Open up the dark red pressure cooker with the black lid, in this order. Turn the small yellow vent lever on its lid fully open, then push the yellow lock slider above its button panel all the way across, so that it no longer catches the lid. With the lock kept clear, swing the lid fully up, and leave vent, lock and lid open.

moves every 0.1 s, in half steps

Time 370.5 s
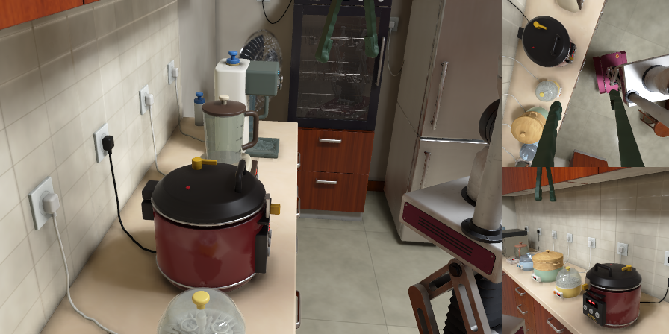C525 R545549471500600499589500545096e627493490

R503500498500500500460
R489510505500496500460
R471526518501488502460
R452542533503480501465
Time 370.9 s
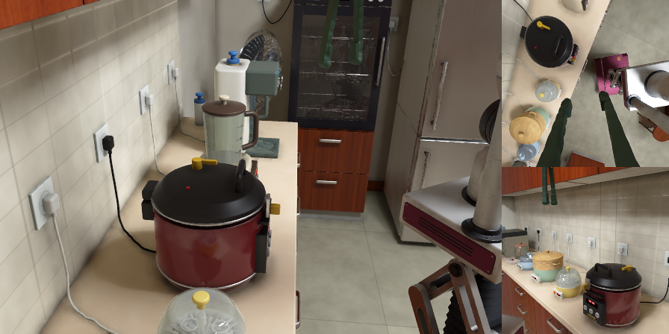C525 R541553474499600500586501551049e626493490

R435556544503472501500
R429562548501470502500
R428566551501470502500
R428566551502468503500
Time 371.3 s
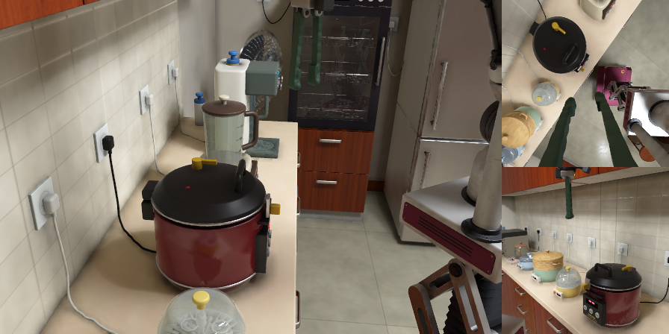C525 R525566486499600500573500569039e613497492

R427566549502468503500
R429568548502470503500
R432568549502470503500
R432566549502468503500
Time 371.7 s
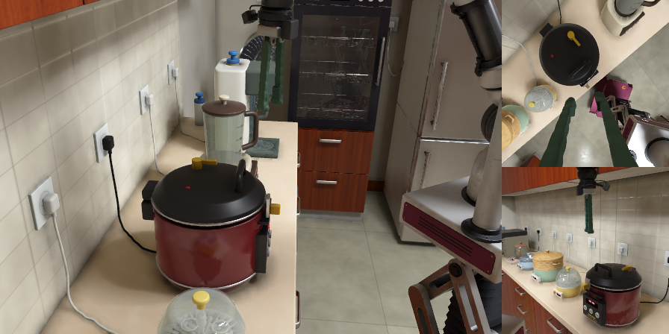C525 R509581497498600501554500584039e599504497

R430566547502468503500
R430568547503470505500
R432570549503470505500
R433570548500470504500
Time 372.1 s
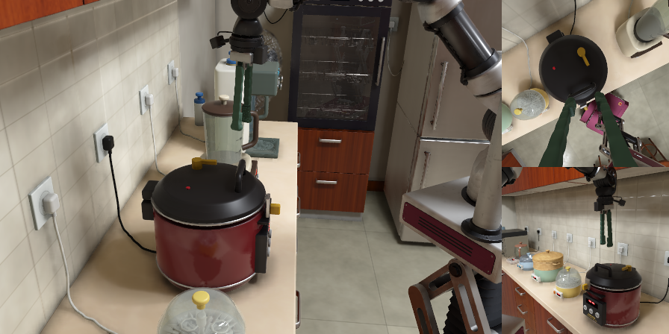C525 R494596508496600502534500594039e585514502

R433570548500470504500
R437566543502470503500
R447556536502474503500
R462544527502482503500
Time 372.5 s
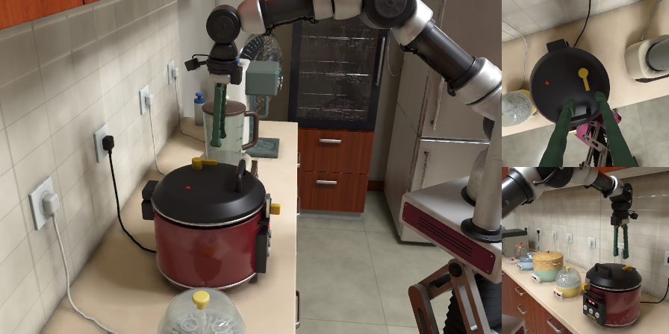C525 R480610518494600501514500599039e572528509

R475528516502488503500
R487514506501492502500
R497506499
hold
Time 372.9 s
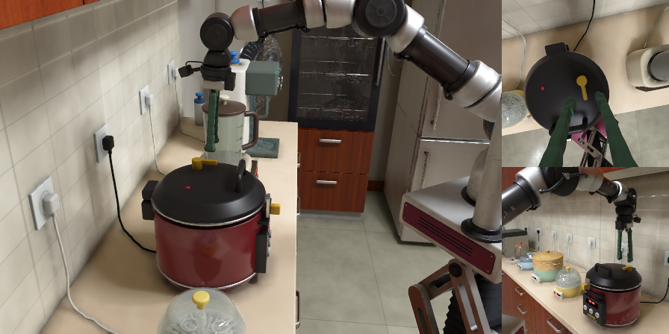C525 R477613520493600501509500600039e568533511

hold
hold
hold
hold
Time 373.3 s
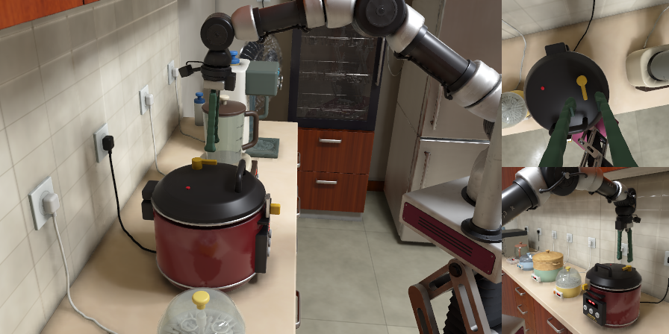C525 R477613520493600501509500600039e569533511

R506498494
R505496492
hold
hold
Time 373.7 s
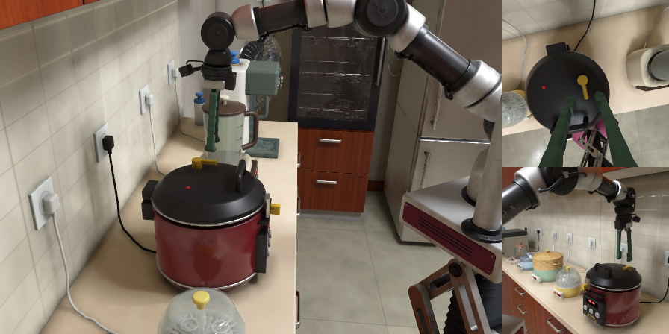C525 R478612519493600501509500600039e569532510

hold
R502524499
R501548497
R499556498
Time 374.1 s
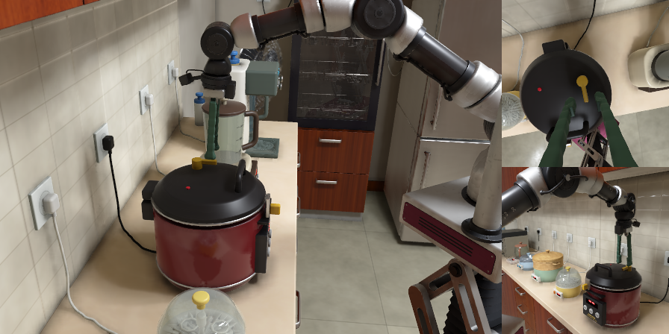C525 R477618519493600501509500600039e568534511

R501546497501500502460
R503528498
R503512498500498500500
R503506501500488500500
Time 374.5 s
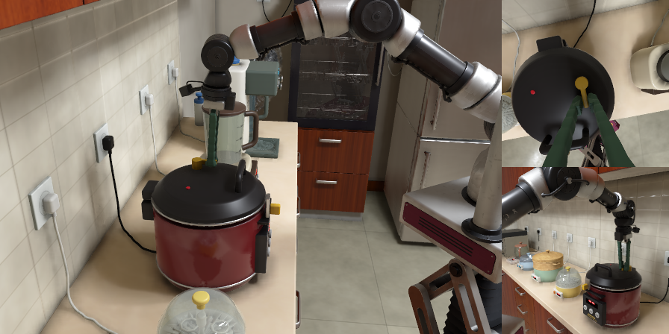C525 R477624519493600501508499600009e567535511

R503506505502474499500
R501506509503466498500
R502506511503460498500
R500506512504458500500
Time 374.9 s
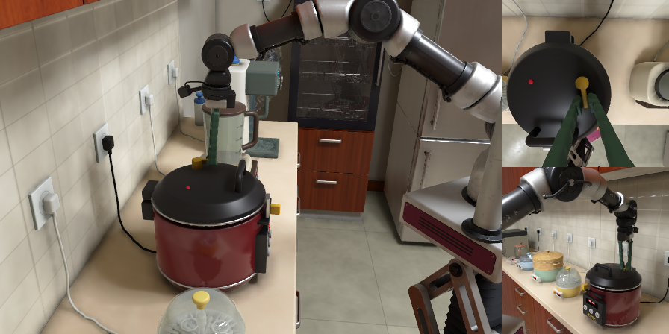C525 R477624522493600501483498599009e567536513

R500504512504458500500
R498504511504458500500
R498506511504458500500
R497504509504458500500
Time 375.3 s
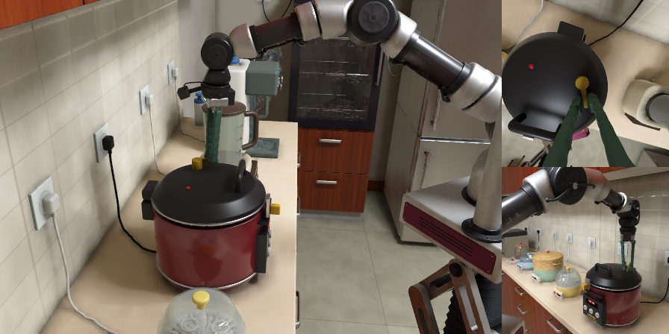C525 R476624524493600500456497590009e566538516

R495504510504458500500
R494506509504458500500
R494506509504458500500
R493506507504458500500
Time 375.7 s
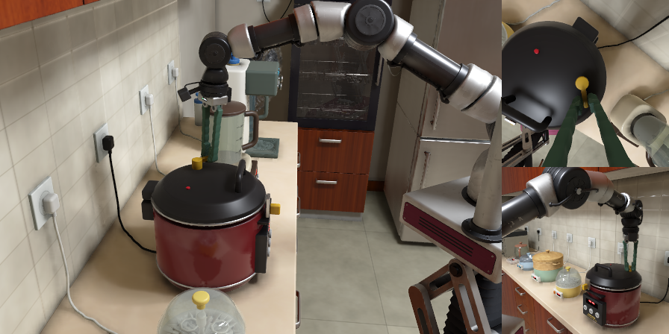C525 R475624526493600500434495575009e566540519

R493506507504458500500
R492506505506458498500
R492506505506460498500
R491506504504458500500
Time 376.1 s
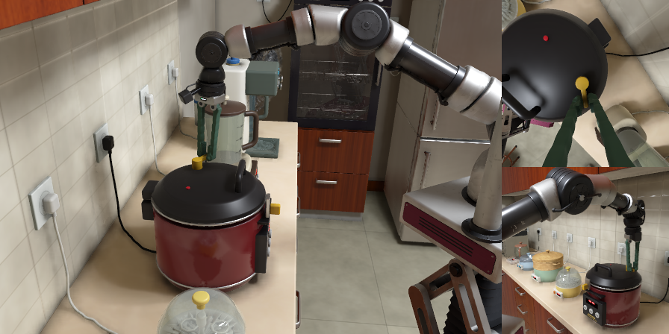C525 R473624528493600501414493550009e564543520

R492506503504460500500
R496506500504470500500
R497506499503480498531
R499504498502486499500
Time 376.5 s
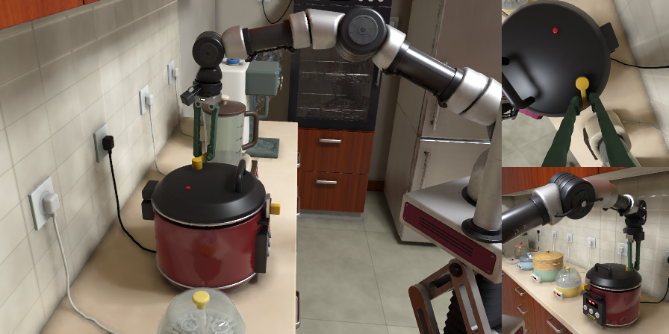C525 R471625529493600501406494533026e563546521

hold
hold
hold
hold
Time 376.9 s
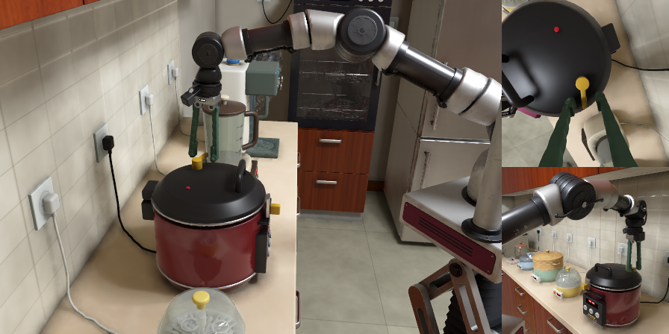C525 R471625529493600501405493531040e562547521

hold
R505498497
hold
R506486494
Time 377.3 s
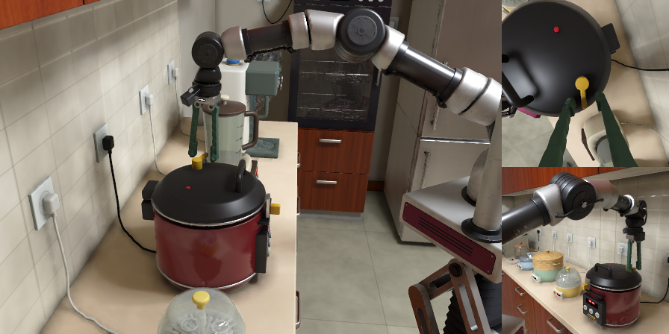C525 R471625529493600501405493531040e562547521

R509462492498498504500
R522444479494496506500
R543438460493494507500
R560452445493492507500
